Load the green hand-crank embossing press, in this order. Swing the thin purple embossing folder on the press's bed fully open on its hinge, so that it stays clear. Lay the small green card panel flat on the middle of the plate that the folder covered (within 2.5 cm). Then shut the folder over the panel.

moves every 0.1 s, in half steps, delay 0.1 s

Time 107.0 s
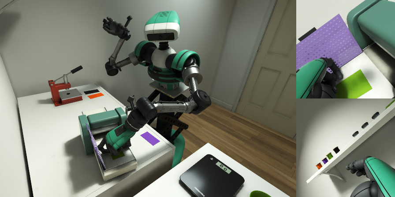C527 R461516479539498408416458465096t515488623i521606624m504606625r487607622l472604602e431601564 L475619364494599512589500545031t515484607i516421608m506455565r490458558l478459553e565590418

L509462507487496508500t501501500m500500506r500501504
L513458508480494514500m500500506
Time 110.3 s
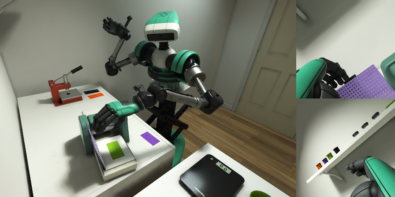C527 R461516479539498408416458465096t515488623i521606624m504606625r487607622l472604602e430601563 L465590359449581471570559540041t515482624i521426625m504426625r487426622l473421609e577592419

L462518479490500515500t500498500i500505500m500505500r500504500l500504500
L477530487495500511500t500497500m500502500l500504500
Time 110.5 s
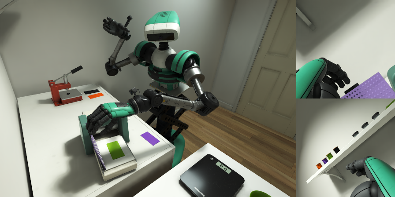C527 R461516479539498408416458465096t515488623i521606624m504606625r487607622l472604602e430601563 L460590356443576467566566537031t515477624i521430625m504430625r487430622l472427609e573595420

L489530495t500497499
L498522500t501482496i500509498m500505499
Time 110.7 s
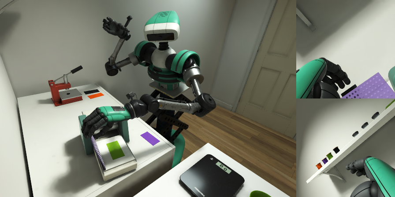C527 R461516479539498408416458465096t515488623i521606624m504606625r487607622l472604602e430601563 L458594354441573466563568536029t515476624i521433625m504432625r487431622l472428609e572596420

L507508505t500498500i500501500m500501500
L519500510t500496499i500503499m500501499r500506500l500507500
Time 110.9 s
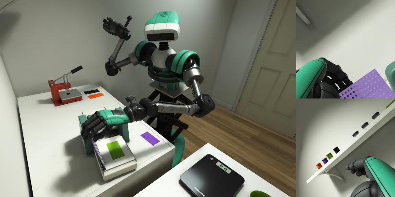C527 R461516479539498408416458465096t515488623i521606624m504606625r487607622l472604602e430601563 L458596354441573466563568536020t515470623i521437625m504434625r487432622l472429609e573597421

L532496518t500506502i500495501m500498501r500501500l500501500
L547496526t500504501r500499500
